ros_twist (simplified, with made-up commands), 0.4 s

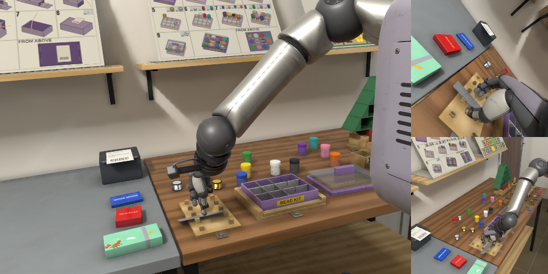R 471 151 45, 0 0 -100, 100 -2 0, 32, tips 13 17 104, 20 61 106, 6 62 106, -8 34 55. Base. Camera -138 321 367, 92 -29 -26, -32 -95 -7

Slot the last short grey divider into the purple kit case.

twist: {linear: {x: 0.026, y: -0.028, z: -0.020}, angular: {x: 0.00, y: 0.00, z: 0.00}}
gripper: {position: 0.032}
thumb: {thumb_x: 0.000, thumb_y: 0.000, thumb_z: 0.000}
index: {index_x: 0.000, index_y: 0.000, index_z: 0.000}
middle: {middle_x: 0.000, middle_y: 0.000, middle_z: 0.000}
ring: {ring_x: 0.000, ring_y: 0.000, ring_z: 0.000}
cmd_vel: {linear: {x: 0.000, y: 0.000}, angular: {z: 0.000}}
